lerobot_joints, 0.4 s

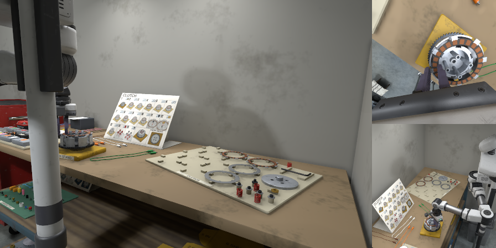R joints -112 87 92 126 94 89 118, 495 298 100, 1 0 -100, 75 -66 0, 18. Torso joints 685. Base. Camera -174 -592 299, 90 42 -14, 43 -90 4
{"j1.pos": -112.4, "j2.pos": 87.3, "j3.pos": 92.4, "j4.pos": 125.5, "j5.pos": 93.7, "j6.pos": 89.3, "j7.pos": 118.2, "grip.pos": 16, "t1.pos": 685.4, "forward.pos": 0.0, "left.pos": 0.0, "turn_left.pos": 0.0}

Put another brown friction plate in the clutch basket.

{"j1.pos": -112.6, "j2.pos": 87.1, "j3.pos": 92.5, "j4.pos": 125.6, "j5.pos": 93.9, "j6.pos": 89.2, "j7.pos": 118.2, "grip.pos": 30, "t1.pos": 685.4, "forward.pos": 0.1, "left.pos": 0.0, "turn_left.pos": 0.0}
